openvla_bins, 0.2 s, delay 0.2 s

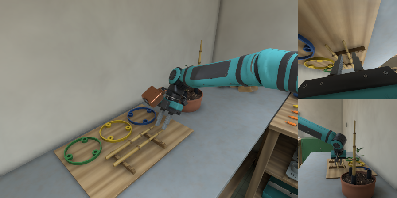R 54 117 842, -38 92 6, 71 33 -62, 28. Base. Camera 590, -3 -87 -50

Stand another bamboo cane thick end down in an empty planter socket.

128 133 131 128 128 128 65 128 128 128
